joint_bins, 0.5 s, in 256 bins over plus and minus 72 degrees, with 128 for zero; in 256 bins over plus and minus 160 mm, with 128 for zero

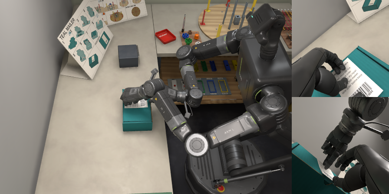R joints 65 16 -92 111 -37 -100 79, 530 -1 855, 82 -17 -55, 57 7 82, 20, tips 15 30 125, 24 64 126, 6 64 125, -10 40 66, -21 39 60. L joints 73 19 -59 87 42 -73 47, 616 4 840, 2 -18 -98, -97 23 -6, 17, tips 17 -32 123, 24 -66 125, 6 -62 123, -10 -40 64, -21 -40 58. Torso joints 189. Base. Camera 572 926 1922, -2 -66 -75, -100 0 2

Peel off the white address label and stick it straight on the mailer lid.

131 138 128 138 131 128 128 53 128 128 128 128 128 128 128 128 128 128 128 128 128 128 128 130 128 129 129 129 126 128 53 129 127 128 128 128 128 128 129 128 128 127 126 128 128 127 128 128 128 128
